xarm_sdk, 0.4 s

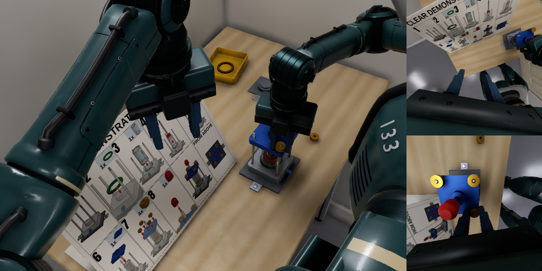R 326 -97 148, 0 0 -100, -96 -30 0, 22. L 365 153 389, 1 -1 -100, -50 -87 0, 44. Base. Camera 88 381 794, 46 -47 -76, -76 -64 -6
right.set_servo_cartesian([326.3, -97.4, 147.6, -179.9, 0.1, -72.8])
right.set_gripper_position(167)
left.set_servo_cartesian([365.0, 152.8, 388.5, 179.9, -0.6, -29.8])
left.set_gripper_position(341)
base.move(0.0, 0.0, 0.0)

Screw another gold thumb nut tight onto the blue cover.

right.set_servo_cartesian([326.8, -98.3, 147.5, -179.9, 0.2, -66.1])
right.set_gripper_position(276)
left.set_servo_cartesian([365.2, 152.4, 388.3, 179.9, -0.6, -29.8])
